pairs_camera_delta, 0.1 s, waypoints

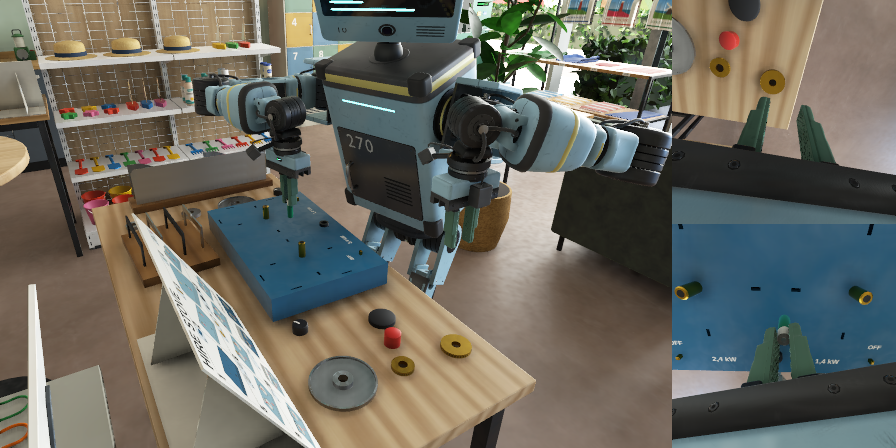R -113 -61 1125, 0 89 46, -69 -33 64, 12. L 219 24 824, 1 89 46, 87 -23 43, 30. Base. Camera 614, 0 -89 -46

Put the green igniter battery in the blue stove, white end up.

R: position x=+47 y=-8 z=+17 rotation rx=+0.5 ry=+1.4 rz=+0.7 grip=-12 | L: position x=+1 y=-1 z=+0 rotation rx=+0.1 ry=+0.2 rz=+0.5 | base forward=+0 left=+0 turn_left=+0.0
